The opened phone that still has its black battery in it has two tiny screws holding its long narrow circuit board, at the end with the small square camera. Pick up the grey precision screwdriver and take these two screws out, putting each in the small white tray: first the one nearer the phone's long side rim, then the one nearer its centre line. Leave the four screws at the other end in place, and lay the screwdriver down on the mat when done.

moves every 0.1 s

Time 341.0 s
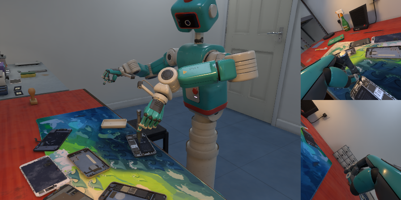C518 R449562496445574462439433458000t514529553i512532582m504529549r494527543l485525540e501562565 L492569394451587506515501599004t511478582i511458583m504471542r494473538l486473534e566530409

L501500499500535500500
L501499499500535500500
L500499499500535500500
L500500498500534500500
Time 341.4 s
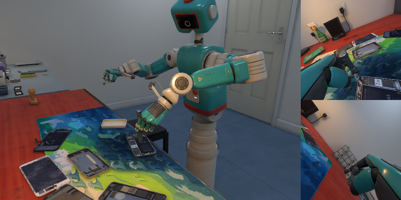C518 R449562496445574462439433458000t514529553i512532582m504529549r494527543l485525540e500563565 L493570393461587530561500579004t511478582i511458583m504471542r494473538l486473534e570530409

L499499498499535500500
L499500500499536500500
L499500501500536500500
L499500502500535500500
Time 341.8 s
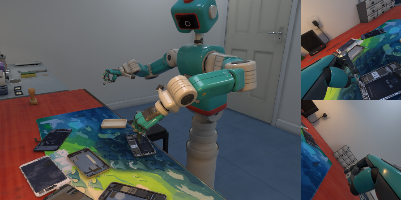C518 R449562496445574462439433458000t514529553i512532582m504529549r494527543l485525540e500563565 L492570392480587544592500540004t511478582i511458583m504471542r494473538l486473534e563536409

L500500503500524501500
Lt500490497i501512496
hold
hold
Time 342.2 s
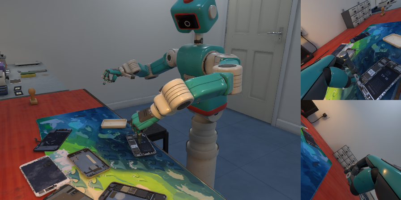C518 R449562496445574462439433458000t514529553i512532582m504529549r494527543l485525540e500563565 L492570393489587548598501520004t510478582i510458583m504471542r494473538l486473534e556538411

hold
L501499501500500500500
hold
L501500501
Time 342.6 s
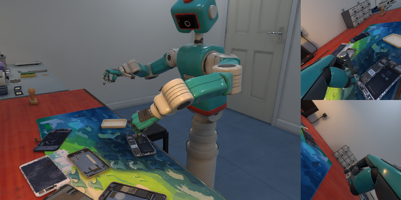C518 R449562496445574462439433458000t514529553i512532582m504529549r494527543l485525540e500563565 L492570393489587548598501519004t510478583i510458583m504471542r494473538l486473534e555538411

L501501501
L501501501
L501501501
L502501502
